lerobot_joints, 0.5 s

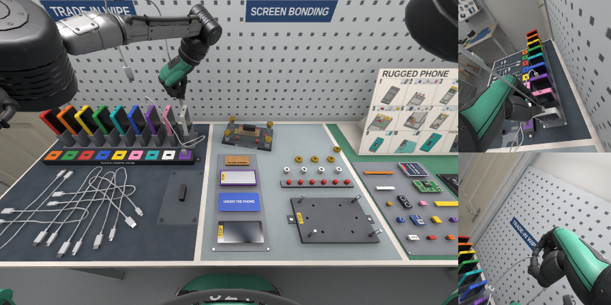R joints 121 5 -89 74 70 -40 48, 559 225 456, 42 39 -82, 61 55 57, 0, tips 18 39 107, 19 51 108, 7 44 64, -10 42 57, -22 41 52. L joints 111 8 -115 52 86 -104 144, 624 163 207, 22 2 -98, 24 -97 3, 0, tips 15 -39 125, 16 -52 126, 7 -45 62, -10 -43 56, -22 -42 51. Torso joints 285. Base. Head 0 43. Camera 118 0 488, 67 0 -74, 0 -100 0
{"right_j1.pos": 121.4, "right_j2.pos": 4.5, "right_j3.pos": -89.1, "right_j4.pos": 73.5, "right_j5.pos": 69.5, "right_j6.pos": -40.2, "right_j7.pos": 48.0, "right_grip.pos": 0, "right_thumb_x.pos": 18.2, "right_thumb_y.pos": 38.8, "right_thumb_z.pos": 106.9, "right_index_x.pos": 19.3, "right_index_y.pos": 51.5, "right_index_z.pos": 108.1, "right_middle_x.pos": 6.7, "right_middle_y.pos": 44.4, "right_middle_z.pos": 64.5, "right_ring_x.pos": -10.4, "right_ring_y.pos": 42.0, "right_ring_z.pos": 57.2, "right_little_x.pos": -21.8, "right_little_y.pos": 41.4, "right_little_z.pos": 52.0, "left_j1.pos": 110.8, "left_j2.pos": 8.3, "left_j3.pos": -115.0, "left_j4.pos": 51.9, "left_j5.pos": 86.1, "left_j6.pos": -104.3, "left_j7.pos": 144.4, "left_grip.pos": 0, "left_thumb_x.pos": 14.8, "left_thumb_y.pos": -39.0, "left_thumb_z.pos": 125.3, "left_index_x.pos": 16.4, "left_index_y.pos": -52.4, "left_index_z.pos": 125.8, "left_middle_x.pos": 6.6, "left_middle_y.pos": -44.9, "left_middle_z.pos": 62.5, "left_ring_x.pos": -9.7, "left_ring_y.pos": -42.7, "left_ring_z.pos": 56.0, "left_little_x.pos": -21.9, "left_little_y.pos": -41.8, "left_little_z.pos": 50.8, "t1.pos": 284.8, "forward.pos": 0.0, "left.pos": 0.0, "turn_left.pos": 0.0, "pan.pos": 0.0, "tilt.pos": 43.3}

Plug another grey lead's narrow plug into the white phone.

{"right_j1.pos": 112.2, "right_j2.pos": 5.2, "right_j3.pos": -78.6, "right_j4.pos": 66.0, "right_j5.pos": 93.8, "right_j6.pos": -37.1, "right_j7.pos": 7.7, "right_grip.pos": 1, "right_thumb_x.pos": 18.2, "right_thumb_y.pos": 45.8, "right_thumb_z.pos": 103.0, "right_index_x.pos": 20.4, "right_index_y.pos": 44.5, "right_index_z.pos": 104.1, "right_middle_x.pos": 6.7, "right_middle_y.pos": 45.4, "right_middle_z.pos": 63.0, "right_ring_x.pos": -10.4, "right_ring_y.pos": 43.0, "right_ring_z.pos": 56.2, "right_little_x.pos": -21.8, "right_little_y.pos": 41.4, "right_little_z.pos": 51.0, "left_j1.pos": 108.4, "left_j2.pos": 4.5, "left_j3.pos": -114.1, "left_j4.pos": 44.1, "left_j5.pos": 87.6, "left_j6.pos": -108.4, "left_j7.pos": 149.9, "left_grip.pos": 0, "left_thumb_x.pos": 15.9, "left_thumb_y.pos": -55.3, "left_thumb_z.pos": 119.6, "left_index_x.pos": 18.5, "left_index_y.pos": -37.5, "left_index_z.pos": 120.5, "left_middle_x.pos": 6.6, "left_middle_y.pos": -44.7, "left_middle_z.pos": 62.7, "left_ring_x.pos": -9.8, "left_ring_y.pos": -42.9, "left_ring_z.pos": 55.9, "left_little_x.pos": -21.6, "left_little_y.pos": -41.9, "left_little_z.pos": 50.8, "t1.pos": 284.8, "forward.pos": 0.0, "left.pos": 0.1, "turn_left.pos": 0.0, "pan.pos": 0.0, "tilt.pos": 43.3}
